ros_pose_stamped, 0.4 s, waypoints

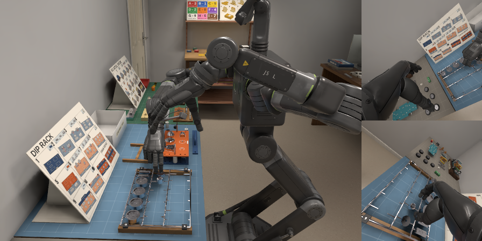R 385 233 93, 0 0 -100, 0 100 0, 42, tips 15 18 124, 23 75 126, 7 75 125, -10 41 66, -21 40 59. L 307 470 371, 0 0 -100, -100 0 0, 96, tips 15 12 123, 21 -106 124, 4 -106 125, -13 -107 122, -28 -104 102. Base. Camera 273 1122 687, 3 -91 -42, -100 -4 0
right_pose: {position: {x: 0.3852, y: 0.2333, z: 0.0931}, orientation: {x: -0.002, y: -1.000, z: -0.001, w: 0.002}}
right_gripper: {position: 0.0420}
right_thumb: {thumb_x: 0.0149, thumb_y: 0.0182, thumb_z: 0.1243}
right_index: {index_x: 0.0234, index_y: 0.0752, index_z: 0.1257}
right_middle: {middle_x: 0.0067, middle_y: 0.0753, middle_z: 0.1253}
right_ring: {ring_x: -0.0097, ring_y: 0.0406, ring_z: 0.0655}
right_little: {little_x: -0.0210, little_y: 0.0395, little_z: 0.0594}
left_pose: {position: {x: 0.3066, y: 0.4700, z: 0.3713}, orientation: {x: -0.708, y: 0.706, z: 0.000, w: 0.001}}
left_gripper: {position: 0.0960}
left_thumb: {thumb_x: 0.0150, thumb_y: 0.0120, thumb_z: 0.1231}
left_index: {index_x: 0.0211, index_y: -0.1057, index_z: 0.1242}
left_middle: {middle_x: 0.0040, middle_y: -0.1062, middle_z: 0.1253}
left_ring: {ring_x: -0.0126, ring_y: -0.1069, ring_z: 0.1215}
left_little: {little_x: -0.0282, little_y: -0.1044, little_z: 0.1022}
base: {forward: 0.0000, left: 0.0000, turn_left: 0.000}

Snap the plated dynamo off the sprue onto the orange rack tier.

right_pose: {position: {x: 0.3838, y: 0.2364, z: 0.0930}, orientation: {x: -0.002, y: -1.000, z: 0.002, w: 0.001}}
right_gripper: {position: 0.0419}
right_thumb: {thumb_x: 0.0148, thumb_y: 0.0184, thumb_z: 0.1243}
right_index: {index_x: 0.0233, index_y: 0.0751, index_z: 0.1258}
right_middle: {middle_x: 0.0066, middle_y: 0.0753, middle_z: 0.1252}
right_ring: {ring_x: -0.0098, ring_y: 0.0406, ring_z: 0.0654}
right_little: {little_x: -0.0207, little_y: 0.0395, little_z: 0.0593}
left_pose: {position: {x: 0.3043, y: 0.4742, z: 0.3700}, orientation: {x: -0.708, y: 0.707, z: -0.003, w: 0.000}}
base: {forward: -0.0007, left: 0.0016, turn_left: 0.000}
